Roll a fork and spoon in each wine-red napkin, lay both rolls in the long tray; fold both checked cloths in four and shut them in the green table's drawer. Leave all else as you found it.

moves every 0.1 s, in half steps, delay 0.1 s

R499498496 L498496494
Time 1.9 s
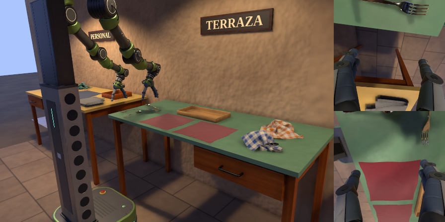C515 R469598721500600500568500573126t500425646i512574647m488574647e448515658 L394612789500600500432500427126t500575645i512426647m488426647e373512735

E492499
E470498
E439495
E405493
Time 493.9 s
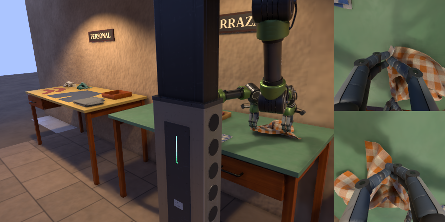C515 R672623580500600500426500433000t500495645i512500646m488507647e613559496 L632623601500600500561500579000t500504646i512493647m488493647e541560557

R447512476 L449504485
R452520479 L455508488
R459524483 L461510490
R471522487 L469510494
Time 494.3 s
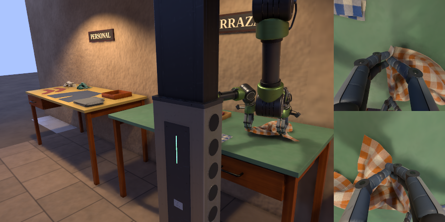C515 R664625576500600500426500433000t500495645i512500646m488507647e608562490 L624623598500600500561500579000t500504646i512493647m488493647e533562554

R479516492 L479508495
R487508495
L494502497
hold
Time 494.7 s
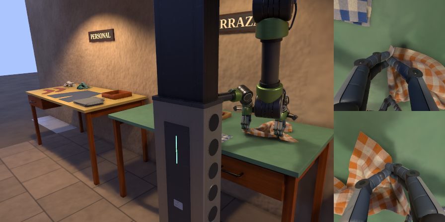C515 R661628575500600500426500433000t500495645i512500646m488507647e606562488 L621625598500600500561500579000t500504646i512493647m488493647e530563553

R499500499
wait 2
R499502499t500514491i500490494m500486493
R499504499t500500497i500504499m500499497
R499508499t500484500i500517500m500513499
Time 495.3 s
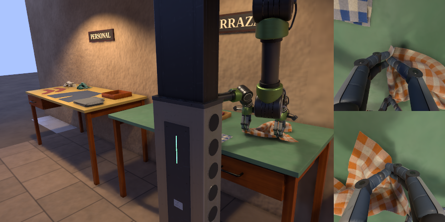C515 R660628575500600500426500433000t500495645i512500646m488507647e606562488 L621625598500600500561500579000t500504646i512493647m488493647e530563553

R499510499t500481501i500522501m500518500
R499510499t500480502i500521501m500517501
R499508499t500490501i500513501
Rm500504500
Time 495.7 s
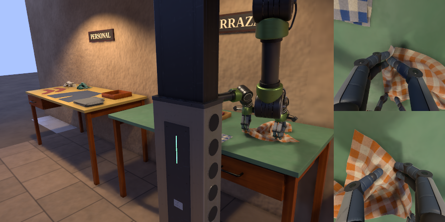C515 R660630575500600500426500433030t500475645i512521646m488523647e606562488 L621625598500600500561500579000t500504646i512493647m488493647e530563553

Rm500501500
R499496499500502500500
R499490499500504500500
R500480500500508500500
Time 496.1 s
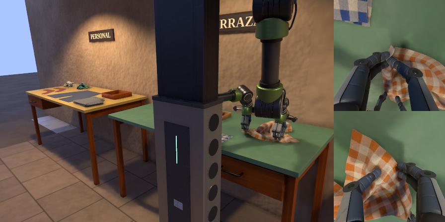C515 R661630575500600500426500433034t500474645i512525647m488525647e606562488 L621625598500600500561500579000t500504646i512493647m488493647e530563553

R501470499500512500500
R504466499500516500500
R507466499500522500500
R510472499500528500500
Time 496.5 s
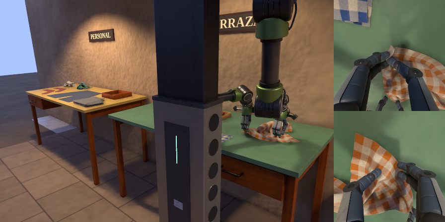C515 R661626575500600500421500438034t500474645i512525647m488525647e606562488 L621625598500600500561500579000t500504646i512493647m488493647e530563553

R514480498500534500500
R517486498500542500500
R520490498499546499500
R520494498499548499500
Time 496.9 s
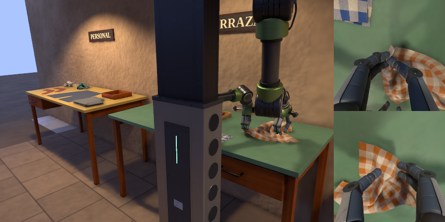C515 R664623574499600500411500455034t500474645i512525647m488525647e607562490 L621625598500600500561500579000t500504646i512493647m488493647e530563553

R521496496499548499500
R523494498500548500500
R523496498500548500500
R523494498500548500500
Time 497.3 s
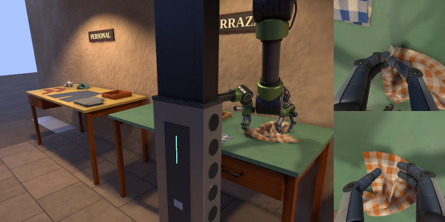C515 R667622574500600500402500480034t500474645i512525647m488525647e609561494 L621625598500600500561500579000t500504646i512493647m488493647e530563553

R521496496500548500500
R521494496500548500500
R521496496499548499500
R521496496499548499500
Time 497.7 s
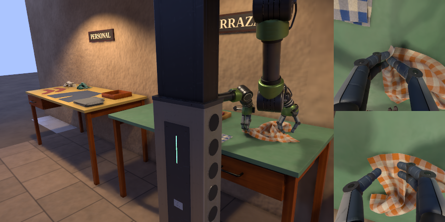C515 R671622574499600500400499507034t500474645i512525647m488525647e612559499 L621625598500600500561500579000t500504646i512493647m488493647e530563553

R521498496499548499500
R520502498500548500500
R518506499500548500500
R517510500500548500500
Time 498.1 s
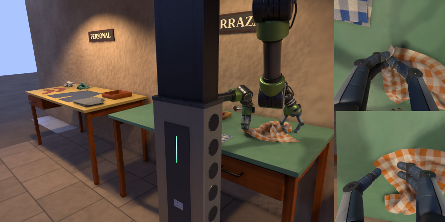C515 R675622573500600500406500534034t500474645i512525647m488525647e615556504 L621625598500600500561500579000t500504646i512493647m488493647e530563553

R516512499500548500500
R516512499500546500500
R514512498500544500500
R511510497500536500500
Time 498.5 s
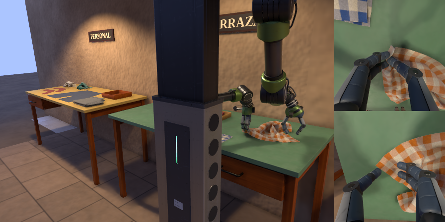C515 R677624574500600500418500558034t500474645i512525647m488525647e619553510 L621625598500600500561500579000t500504646i512493647m488493647e530563553

R507506499500526500500
R504504499
hold
hold
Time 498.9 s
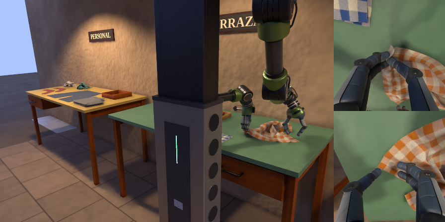C515 R679625574500600500427500569034t500474645i512525647m488525647e622551513 L621625598500600500561500579000t500504646i512493647m488493647e530563552

R499498499
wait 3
R497504500
R499512501
R500522503
R501528504
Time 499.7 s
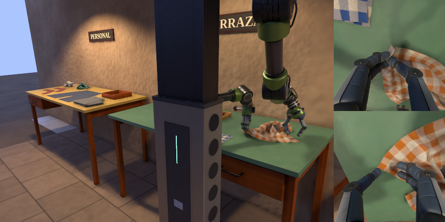C515 R679626574500600500427500569034t500474645i512525647m488525647e622550514 L621625598500600500561500579000t500504646i512493647m488493647e530563552

R500530503
R499526501
R499522499
R499518499
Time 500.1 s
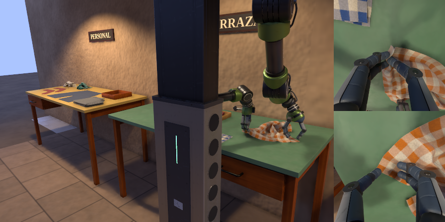C515 R679631574499600500427500569034t500474645i512525647m488525647e624549516 L621625598500600500561500579000t500504646i512493647m488493647e530563552

R500514500
R499510499
R499506499
hold
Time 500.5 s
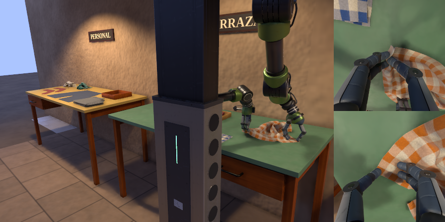C515 R679634575500600500427500569034t500474645i512525647m488525647e624547517 L621625598500600500561500579000t500504646i512493647m488493647e530563552

hold
hold
Rt500505500i500495500m500495500
hold
Rm500495500
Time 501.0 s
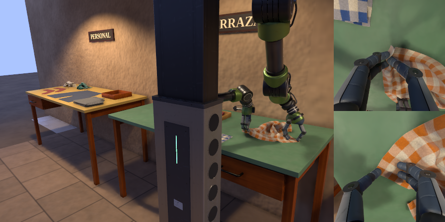C515 R679634575500600500427500569033t500474645i512524646m488525646e625547517 L621625598500600500561500579000t500504646i512493647m488493647e530563553

Rt500505500i500495500m500495500
Rm500495500 L499498499
Rt500504500i500496500
Rt500504500i500496500m500496500
